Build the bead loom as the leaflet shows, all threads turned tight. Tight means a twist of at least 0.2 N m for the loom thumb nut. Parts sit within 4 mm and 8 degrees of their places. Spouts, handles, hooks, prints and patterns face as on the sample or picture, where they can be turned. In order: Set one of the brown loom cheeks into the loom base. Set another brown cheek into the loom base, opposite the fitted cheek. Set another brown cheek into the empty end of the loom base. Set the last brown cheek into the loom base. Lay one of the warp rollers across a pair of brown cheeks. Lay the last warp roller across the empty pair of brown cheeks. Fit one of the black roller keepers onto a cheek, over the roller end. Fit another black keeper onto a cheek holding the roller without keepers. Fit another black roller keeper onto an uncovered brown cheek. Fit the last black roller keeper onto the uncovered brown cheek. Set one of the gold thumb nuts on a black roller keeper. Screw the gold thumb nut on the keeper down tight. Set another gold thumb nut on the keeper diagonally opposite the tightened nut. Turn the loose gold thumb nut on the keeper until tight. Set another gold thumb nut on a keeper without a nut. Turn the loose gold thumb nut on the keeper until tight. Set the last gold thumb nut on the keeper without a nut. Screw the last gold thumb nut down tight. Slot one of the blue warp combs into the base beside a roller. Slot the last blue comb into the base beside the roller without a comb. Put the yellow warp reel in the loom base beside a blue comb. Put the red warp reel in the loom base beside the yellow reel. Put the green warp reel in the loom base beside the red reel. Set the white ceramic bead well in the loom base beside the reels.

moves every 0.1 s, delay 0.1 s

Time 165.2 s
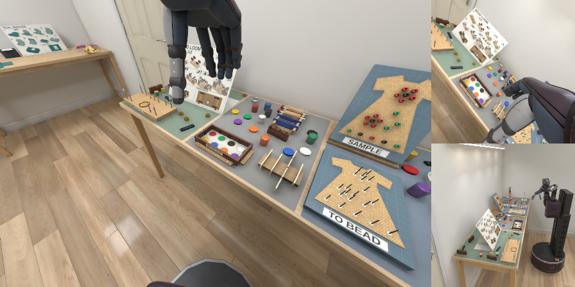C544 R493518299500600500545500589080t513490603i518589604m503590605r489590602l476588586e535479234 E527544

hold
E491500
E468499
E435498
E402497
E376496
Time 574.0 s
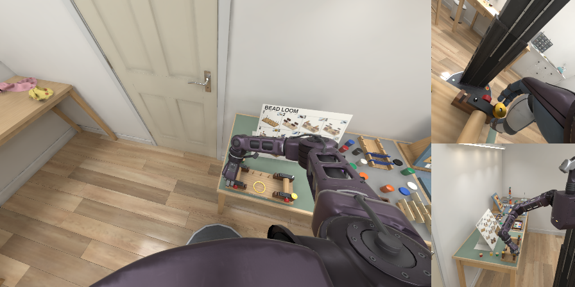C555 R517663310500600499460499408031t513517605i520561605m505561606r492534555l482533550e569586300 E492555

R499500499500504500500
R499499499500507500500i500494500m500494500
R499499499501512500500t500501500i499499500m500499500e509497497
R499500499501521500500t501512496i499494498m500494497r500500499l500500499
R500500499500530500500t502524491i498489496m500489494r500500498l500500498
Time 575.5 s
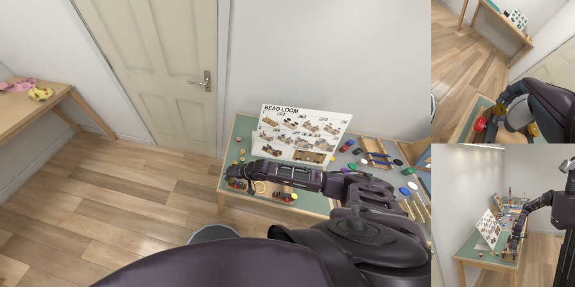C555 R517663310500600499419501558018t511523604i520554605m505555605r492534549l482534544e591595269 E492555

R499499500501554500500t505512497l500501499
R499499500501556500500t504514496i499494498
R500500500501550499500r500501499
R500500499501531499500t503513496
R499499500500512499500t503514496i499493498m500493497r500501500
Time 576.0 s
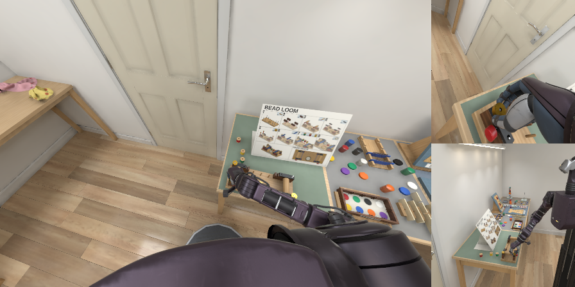C555 R517663310499600500485500599018t513523604i520555605m505555605r492535547l482535543e580613252 E492555

Rt503516495i499492498m500491497r500501500
Rt504517494i498491497m500491496
Rt503516495m500492497
R499500500500496499500t501507498i499496499m500497499
R499500500500490499500t499500500i500501500m500501500
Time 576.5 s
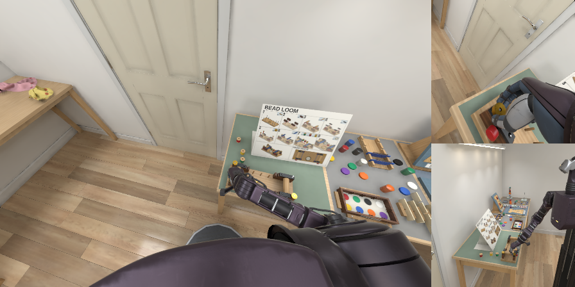C555 R517663310499600500486500599019t513523604i520555605m505554605r492536547l482535543e579613252 E492555

R499500499500474500500t500498500i501503500m500503500
R498500499500455500500t500496500i500505500m500505500
R499500499500443500500t500495500i500505500m500505500r500500501l500499502
R500500500499440500500t500496500r500500503l500498504
R501500500499444500500t500499500r500499503l500499503
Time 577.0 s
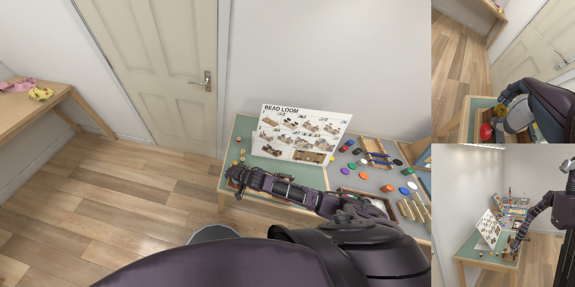C555 R516663310500600500422501563030t513518604i520561605m505561606r492536548l482534545e591598267 E492555

R501499501500451500500r500498505
R501499501500454500500l500500501
R501500501500455500500r500500503l500500501
R500499501499454500500r500500502l500500501
R499499500499451500500r500500502l500500501e477498525
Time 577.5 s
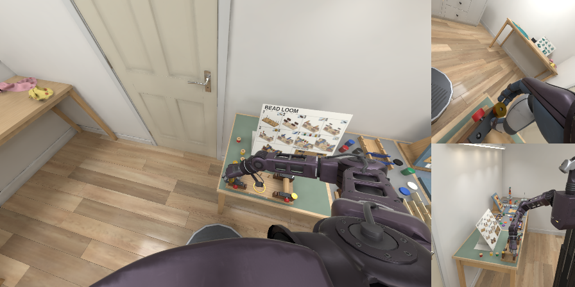C555 R517663310501600500401501487030t513518604i520561605m505561606r492534554l482533547e588586286 E492555

R498499499499445501500l500500501
R498499499499441501500l500500501
R498499499500440500500l501499502e460500531
R499499500500450500500e464494528
R500500500500472499500l501500501
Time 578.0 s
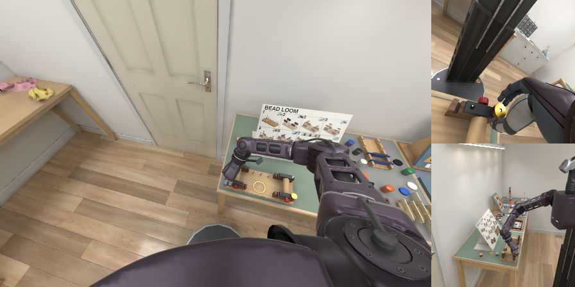C555 R517663310499600500452500412030t513518604i520561605m505561606r492534555l482532549e571586299 E492555

R500500499500490499500l500500501
hold
hold
hold
hold
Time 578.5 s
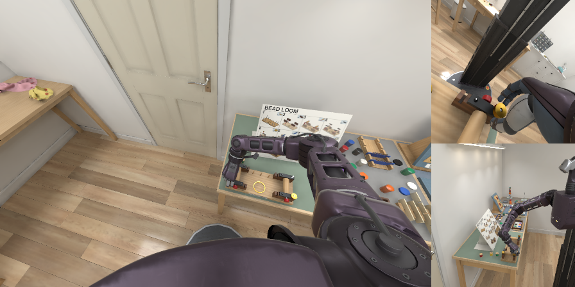C555 R517663310500600500460500408030t513518604i520561605m505561606r492534555l482532550e569585300 E492555

hold
R498500499
hold
R499500499
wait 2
R499500499500501500500t500505500i500495500m500494500
R499500499500503500500
R499499499500507500500i500495500m500494500
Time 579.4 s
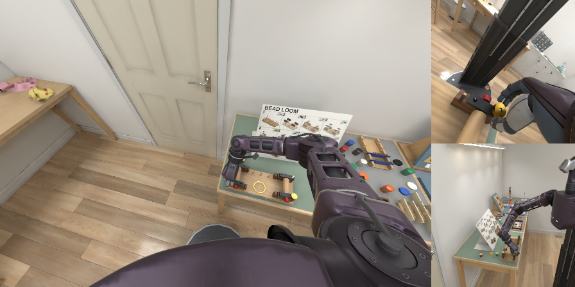C555 R517663310500600500458500409024t513521604i520558605m505557606r492534555l482532550e569586300 E492555

R499499499500512500500t499500500m500498500
R500499499500521500500t500509498i499496499m500496498l500500499
R500500499500531500500t502521493i498491497m499491495r500500498l501500498
R500500499500541500500t504531487i498486495m499486493e529496483
R499499498500546500500t505529488r500500497l501500498
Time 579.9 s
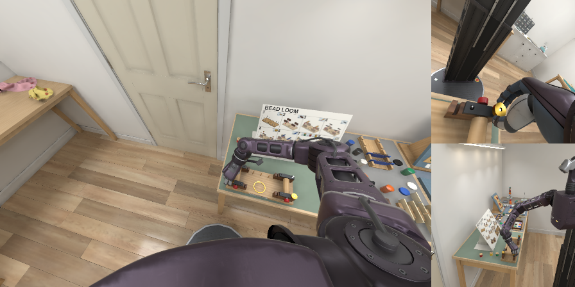C555 R517663310500600500424500435018t512524604i520555605m505554604r492534554l482532549e578585295 E492555

R499499498500539500500t505529488i498485495m500486494l501500498
R499499498500527500500t505528488r500500498
R499499498500519500500t505526490i498487496m500487495r500500498l500500498
R499499499500517500500t505524491i498488496m500488496r500500498l500500498
R499499499501517500500t505521492i498490496m500490496r500500498
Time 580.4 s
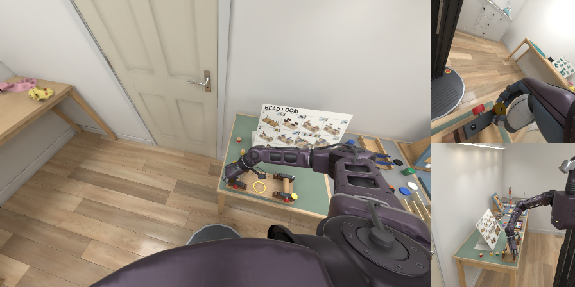C555 R517663310500600499402500478017t512524604i521554605m505554605r492534551l483533546e586583289 E492555

R499499498501518500500t504517494i498492497m500492497r500500498l500501498
R499500498500525500500t503515495i498493498m500493497r500500498
R498500497499534500500t503514496r500501498e513512475
R498499497500541500500t503516495l500501499e513526459
R499500497500546500500t503519494i499492498m499492497
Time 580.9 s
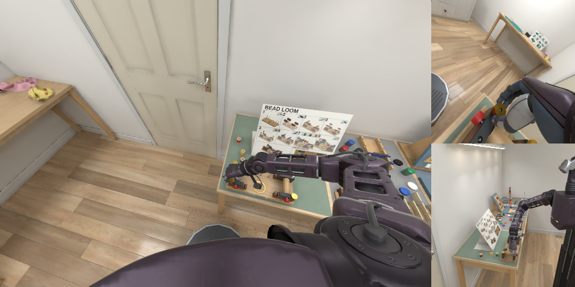C555 R517663309500600499404500527019t512522604i520554605m506554605r492534548l482534544e591588279 E492555

R499500498501549500500t504520494r499501499
R498499499501552499500t504521493i499491497m499491496l500501500e490542449
R499499500501554499500t505521493i498490497
R499499500501556500500r500501499
R499499500501552500500
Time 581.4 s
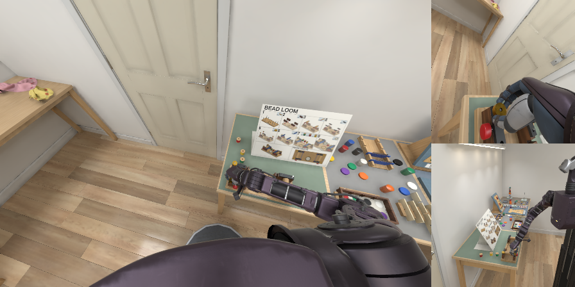C555 R517663310499600499459500591018t512523604i520554605m504554605r491535547l482535543e585608257 E492555

R499499500500533499500
R499499500500513499500
Rt503519494m501491497
hold
hold
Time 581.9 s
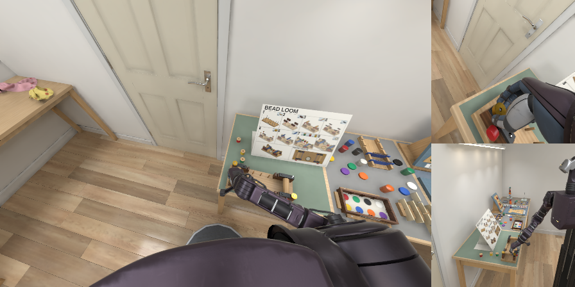C555 R517663310499600500487500599018t513523604i520555605m505554605r492536547l482535543e578614251 E492555

Rt503518494i499491497m500493497
Rt502517494i499492497
Rt502516495
hold
Rt502518494
hold
Rt502520493i498490497m500492496
Rt502519494m500492497
R499499500500497500500t501509498i499495499m500496499
R499499500500491500500t500499500i501500500m500500501
R498499500500476500500t500498500i500502500m500502500
R498500500500457500500t500496500i500504500m500504500
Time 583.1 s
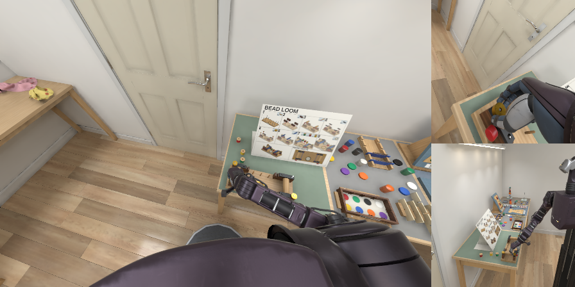C555 R517663310500600500473500596021t513521604i520556605m505555606r492536547l482535543e582611254 E492555

R499500500500444500500t500496500i500505500m500504499
R500500500500440500500i500503500
R501500500500444500500m500503500r500499502l500499502
R501499501500450500500r500499503l500498503
R501499501499454500500i500501500r500500504l501498503e495465547
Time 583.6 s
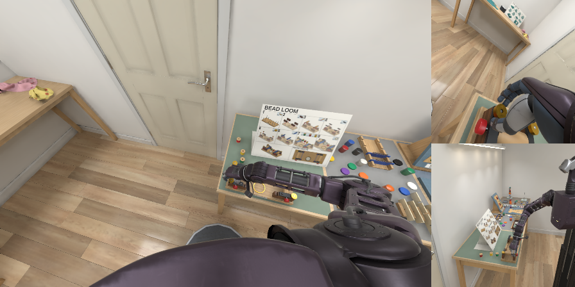C555 R516664309501600500406500534030t513518604i520560605m505560605r492535549l482534545e591591276 E492555

R501499501499455500500r500500504l501499504
R501499502500454500500
R499499500500452501500l500500503
R498499499499447500500r500500502
R498499499499442500500
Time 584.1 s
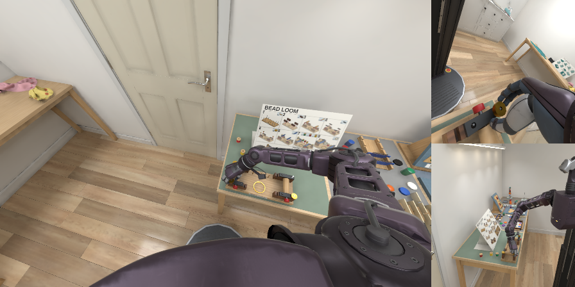C555 R517663310500600500411500454030t513517604i520561605m505561605r492535553l482533549e583586290 E492555

R498499500500440500500e459499532
R498499500500448500500r500499501e462493530
R499499500500469499500
R500500499500488499500
Rr500500501
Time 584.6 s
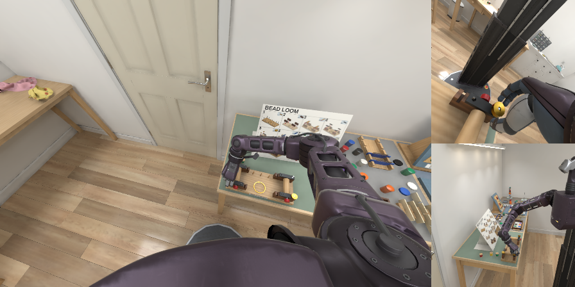C555 R517663310500600500460500408031t513517604i520561605m505561605r492534555l482533550e570585300 E492555

Rr500500501
hold
hold
hold
R499500498
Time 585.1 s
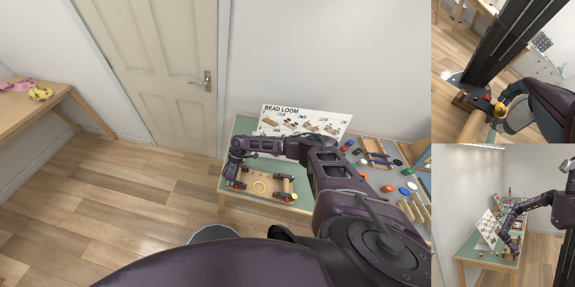C555 R517663310500600500460500408031t513517604i520561605m505561605r492534555l482533550e569585301 E492555

hold
hold
hold
R499500500500501500500t500505500i500496500m500495500
R499500500500503500500
R499500499500507500500t499505500i500496500m500495500
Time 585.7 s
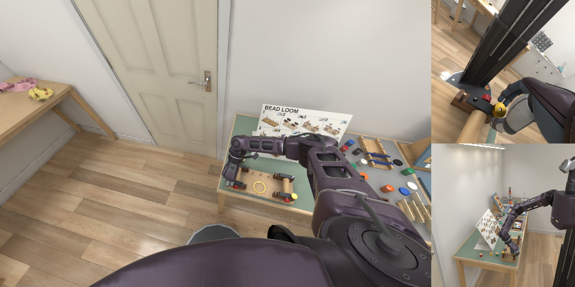C555 R517663310500600500459500409024t513521604i520558605m505557605r492534555l482533550e569585300 E492555

R500499499500512500500t499504500i500496500m500496500
R500499499500521500500t500505499i500498500m500497499
R499500499500531500500t502516495i499493498m500492496r500500498l500500499
R500500499500541500500t504525490i498489496m499487494l501500498e528496483
R500499499500549500500t504527489i498488496m499487494r500500497
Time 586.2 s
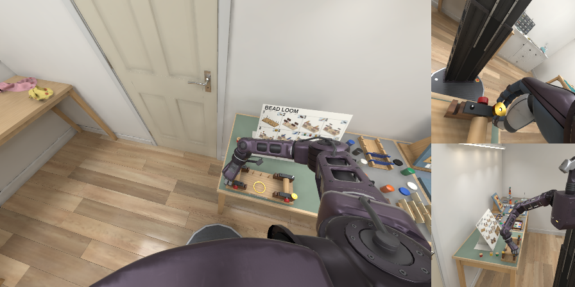C555 R517664310500600500425500434018t512524604i520555605m505555605r492534554l482533549e578585295 E492555

R500499499500552500500i498487496l501500498
R499499498501552500500t505526489i498485495m500486494r500500498l500500498
R499500498501549500500t505525490r500500498l500500498e522498479
R498499497500545501500t505523491i498486495m501488495r500500498l500500498e519512469
R497499497500544501500t505522492i497487496m501490496r500500498e514528457
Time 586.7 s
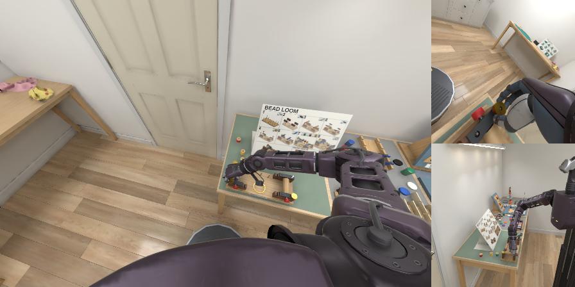C555 R517664310501600500401501513017t511524604i521555605m504553604r492534551l482533546e590585284 E492555

R498499497500547500500t505520493i497490497m501491497r500500498l500501498
R498499498501550500500t505518494i498492498m500493497r500500498
R498499499501553500500t505516495m500493497r500501498e489542449
R498499500501555500500t505515495i499492498l500501499
R498499500501555500500t506515496i499493498m500494498
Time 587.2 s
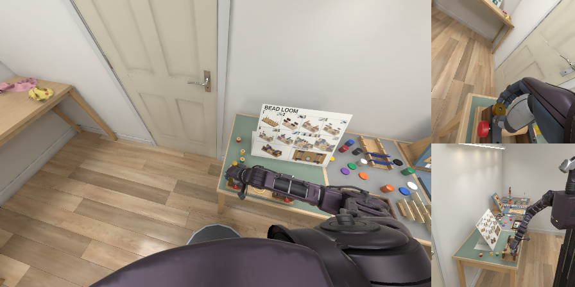C555 R517664310500600499445501583018t511523604i520555605m505554605r492534548l482534544e588604260 E492555

R498499500501550500500r499501499
R498499500501531499500t505518494i498492497m500493497
R498499500500512499500
Rr500501499
Rt505520493i498490497m500492496
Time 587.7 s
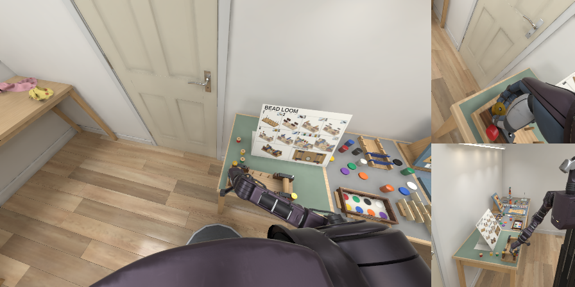C555 R517664310500600499487501599018t513523604i520555605m505553605r491535547l482535543e578614251 E492555

Rm500492497
R498499500501496500500t501509498i499496499m500497499
R497499500501490500500t499499500i500501500m500501500r500499500
R497500500500474500500t499497500i500502500m500503500
R497500500499455499500t500496500i500504500m500504500
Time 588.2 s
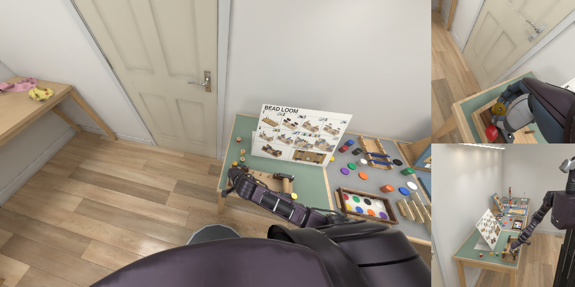C555 R517664310500600500471500596022t512521604i520557605m505556605r492535547l482535543e582611254 E492555

R499500500499443499500t500497500m500503500
R500500500500440500500i500501500
R501500500500445501500i500501500m500503500r500499503l500498502
R501499501500451501500t500499500l500498505
R501499501499456500500r500499506e494465547
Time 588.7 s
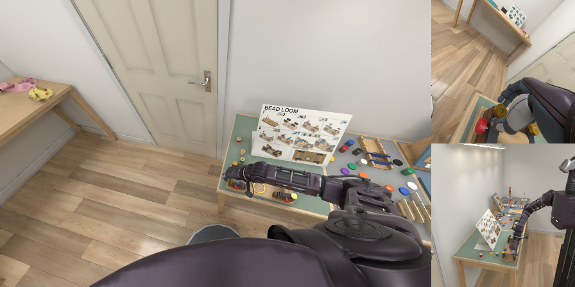C555 R516664309500600500406500533029t512518604i520560605m505560605r492534549l482533545e591591276 E492555

R501500502500457500500
R501500501500456500500
R499499500499453500500i500501500r500500502l501500501
R498498499499447500500r500500502l501500501
R497499499500442500500l501500501
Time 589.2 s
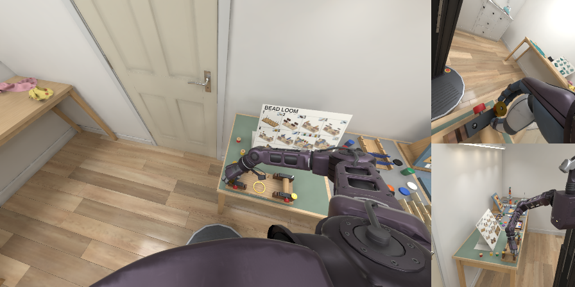C555 R517664310501600500410501456030t512518604i520561605m505561605r492534554l482533549e583586290 E492555

R498499499500440500500l500500501e460501530
R499499500499446500500l500500501
R499499500500466500500
R500500499
hold
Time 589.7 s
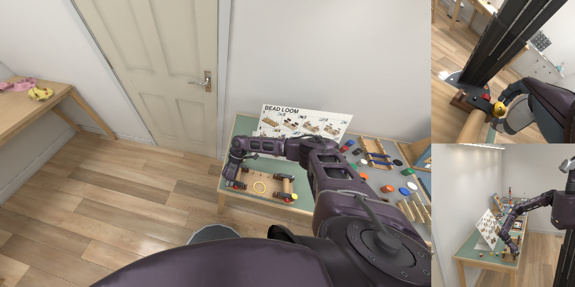C555 R517663310499600500460500408030t512518604i520561605m505561605r492534555l482533550e570586299 E492555

R500500499500500499500
hold
Rt500502500i500498500m500498500
R499500499500501500500t500505500i500496500m500495500
R500500499500503500500i500496500
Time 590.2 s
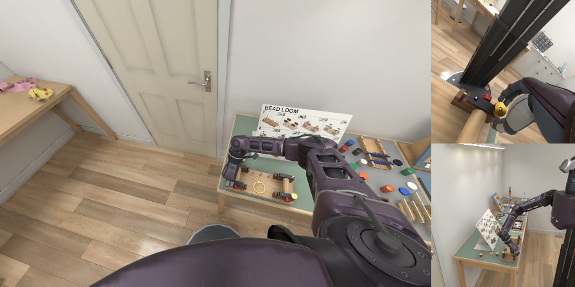C555 R517664310500600500460500408027t512520604i520559605m505559605r492534555l482533550e569586300 E492555

R500499499500506500500t500504500i500496500m500495500
R499499499500510500500t500504500i500496500m501500500
R499500499500518500500t501501500i500499500m500499500e513497494
R499500499500527500500t502513496i499495498m500493497r500500499l500500499
R500500499500538500500t503523492i499491497m499488495r500500497l500500498
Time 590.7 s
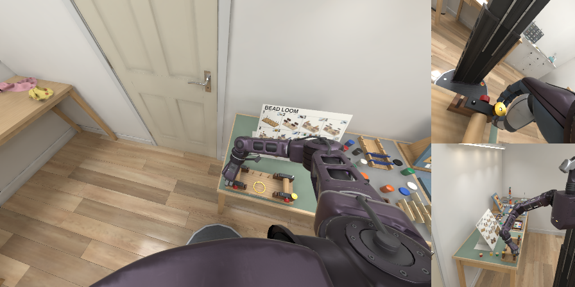C555 R517664310500600500439500421020t512523604i520556605m505556605r492534555l482533550e574586297 E492555

R499499499501547500500t503521492i499491497m500490496l501500498
R499499499501552500500t503522492i499489497m500489496l501501498
R499499499500553500500t503524490i498487496m500488495r500500498l501501498e528492480
R499499499500551500500t504528488i498486495m499486494r500500498
R498499499500547500500r500500498l500500498e519508472
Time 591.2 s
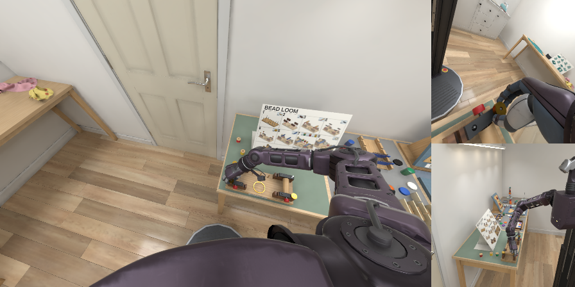C555 R517664310501600500400501494017t512525604i521555605m505555605r492534551l483534546e588583287 E492555

R497499499500546501500t504525490i497487496r500500498l500500498e515526458
R498499499500547501500t504525490i497489497m500489495r500500498
R498499500500549500500t504523491i498491497m500490496r500500498l500500498e500538450
R498499500500552500500t504521493i499491498m500491497r500501498
R498499501501555500500t504519493i499492498m500492497l500501499
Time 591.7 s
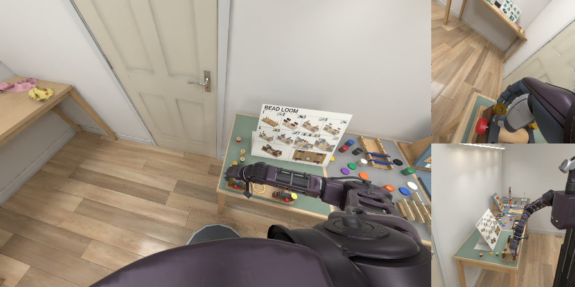C555 R517664310500600499427501569018t512524604i520555605m505554605r492534548l482534544e590599265 E492555

R499499501501556500500t504518494i499493498
R499499501501553499500t504517495i499494498m500493497r500501499
R499499500500535499500t503516495l500501499
R499499500500515499500t503515495
Rr499501499
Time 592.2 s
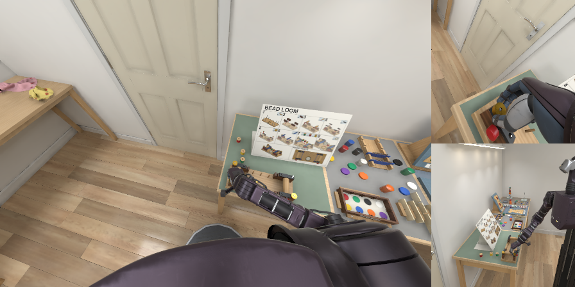C555 R517663310499600500487500599018t512524604i520555605m505555605r492535547l482535543e578614250 E492555

Rt503517495i499492498
Rt502514496i499494498m500494498
Rt502515495i499493498
hold
R499499501
R499498501
Rt502516495m500493497
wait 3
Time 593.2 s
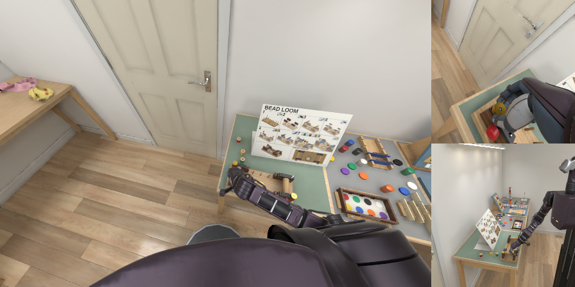C555 R517663310500600500487500599018t513524604i520555605m505555605r491536547l482535542e578614250 E492555

R499499500500495500500t501508498i499496499m500497499
R499499500500486500500t500499500i500499500m500499500
R499499500500468500500t500498500i500502500m500502500
R498499499499451500500t500497500i500504500m500504500
R499500499499442500500t500497500i500505500m500504500
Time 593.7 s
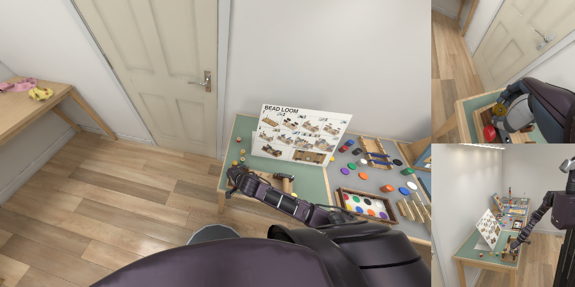C555 R517663310500600500449500586023t513521604i520557605m505557605r491536547l482535542e586606258 E492555

R500500499499441500500i500503500m500503500
R501500500499446501500t500498500m500502500r500500501l500499501
R501500501499452501500r500498505l500498504
R501500501500455500500r500499504l500499503e492471543
R501500500500454500500i500501500r500499506l501499505
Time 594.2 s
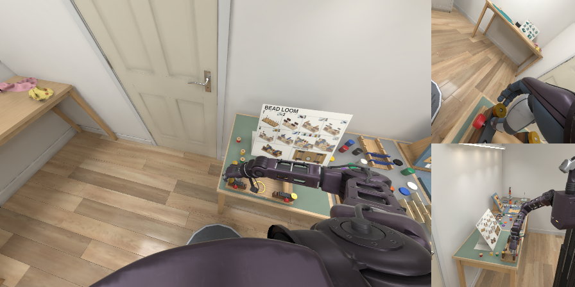C555 R517663310501600500401501514029t513518604i520560605m505560605r491534550l481534545e590587281 E492555

R500499500500452500500l501500503
R498499499499447500500r500499504l500500502
R498499499499443500500r500500502l500500501
R498499499499440500500l500500501e461501530
R498499499499441500500e459496531
